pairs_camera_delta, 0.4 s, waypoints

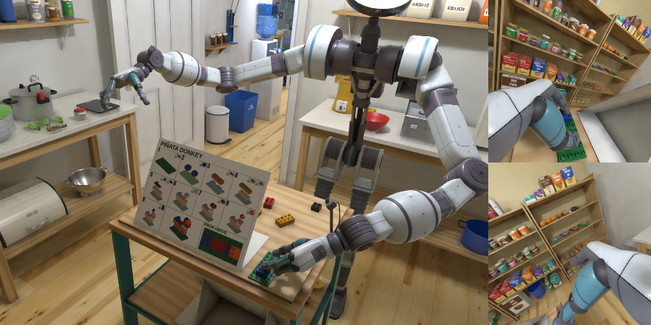R -435 -223 1322, 23 88 -41, -94 10 -32, 119, tips 21 -14 152, 30 130 154, 6 130 155. L 82 280 1038, -75 29 60, 52 -32 79, 28, tips 22 -25 153, 22 -91 154, 8 -54 93. Base. Camera 1628, 6 -89 -45

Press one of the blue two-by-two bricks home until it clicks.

R: position x=+0 y=+1 z=+0 thumb thumb_x=+0 thumb_y=+0 thumb_z=+0 index index_x=+0 index_y=+0 index_z=+0 middle middle_x=+0 middle_y=+0 middle_z=+0 | L: position x=+1 y=-6 z=-3 rotation rx=+0.1 ry=+0.1 rz=-0.2 grip=+1 thumb thumb_x=+1 thumb_y=+0 thumb_z=+1 index index_x=-2 index_y=-1 index_z=+1 middle middle_x=+0 middle_y=+0 middle_z=+0 | base forward=+0 left=+0 turn_left=+0.0
